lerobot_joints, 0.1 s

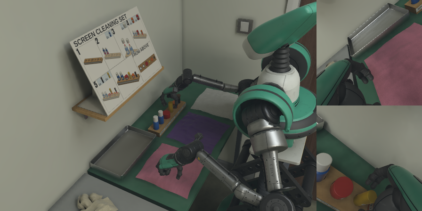R joints 35 17 -30 96 10 -83 31, 567 -123 75, -2 -2 -100, 100 -1 -2, 50, tips 15 14 124, 23 80 126, 6 79 126, -10 41 65, -22 40 58. L joints -41 44 30 143 39 -65 22, 327 329 86, -1 -1 -100, -100 0 1, 47, tips 15 -16 124, 24 -77 125, 7 -78 125, -10 -40 66, -22 -39 60. Torso joints 282. Base. Camera -90 1070 1029, 43 -70 -57, -87 -49 -5
{"right_j1.pos": 34.7, "right_j2.pos": 16.7, "right_j3.pos": -30.0, "right_j4.pos": 95.8, "right_j5.pos": 10.2, "right_j6.pos": -83.1, "right_j7.pos": 30.6, "right_grip.pos": 53, "right_thumb_x.pos": 14.7, "right_thumb_y.pos": 13.9, "right_thumb_z.pos": 124.4, "right_index_x.pos": 23.4, "right_index_y.pos": 79.6, "right_index_z.pos": 125.5, "right_middle_x.pos": 6.4, "right_middle_y.pos": 79.2, "right_middle_z.pos": 125.6, "right_ring_x.pos": -9.7, "right_ring_y.pos": 40.5, "right_ring_z.pos": 64.7, "right_little_x.pos": -21.6, "right_little_y.pos": 39.7, "right_little_z.pos": 58.1, "left_j1.pos": -40.8, "left_j2.pos": 43.8, "left_j3.pos": 29.8, "left_j4.pos": 142.8, "left_j5.pos": 39.3, "left_j6.pos": -65.4, "left_j7.pos": 21.8, "left_grip.pos": 49, "left_thumb_x.pos": 15.1, "left_thumb_y.pos": -15.7, "left_thumb_z.pos": 124.4, "left_index_x.pos": 23.8, "left_index_y.pos": -77.1, "left_index_z.pos": 125.4, "left_middle_x.pos": 6.9, "left_middle_y.pos": -77.8, "left_middle_z.pos": 125.2, "left_ring_x.pos": -10.2, "left_ring_y.pos": -40.2, "left_ring_z.pos": 65.7, "left_little_x.pos": -21.6, "left_little_y.pos": -39.1, "left_little_z.pos": 59.7, "t1.pos": 282.1, "forward.pos": 0.0, "left.pos": 0.0, "turn_left.pos": 0.0}

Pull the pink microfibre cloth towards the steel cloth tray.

{"right_j1.pos": 34.9, "right_j2.pos": 16.7, "right_j3.pos": -29.9, "right_j4.pos": 95.9, "right_j5.pos": 10.3, "right_j6.pos": -83.4, "right_j7.pos": 30.6, "right_grip.pos": 53, "right_thumb_x.pos": 14.8, "right_thumb_y.pos": 14.0, "right_thumb_z.pos": 124.5, "right_index_x.pos": 23.5, "right_index_y.pos": 78.9, "right_index_z.pos": 125.5, "right_middle_x.pos": 6.4, "right_middle_y.pos": 79.2, "right_middle_z.pos": 125.6, "right_ring_x.pos": -9.7, "right_ring_y.pos": 40.7, "right_ring_z.pos": 65.6, "right_little_x.pos": -21.1, "right_little_y.pos": 39.3, "right_little_z.pos": 59.1, "left_j1.pos": -40.8, "left_j2.pos": 43.8, "left_j3.pos": 29.8, "left_j4.pos": 142.8, "left_j5.pos": 39.3, "left_j6.pos": -65.4, "left_j7.pos": 21.8, "left_grip.pos": 49, "left_thumb_x.pos": 15.2, "left_thumb_y.pos": -15.8, "left_thumb_z.pos": 124.4, "left_index_x.pos": 23.8, "left_index_y.pos": -77.8, "left_index_z.pos": 125.3, "left_middle_x.pos": 6.9, "left_middle_y.pos": -77.9, "left_middle_z.pos": 125.2, "left_ring_x.pos": -10.2, "left_ring_y.pos": -40.1, "left_ring_z.pos": 65.3, "left_little_x.pos": -21.7, "left_little_y.pos": -39.4, "left_little_z.pos": 59.2, "t1.pos": 282.1, "forward.pos": 0.1, "left.pos": 0.0, "turn_left.pos": 0.0}
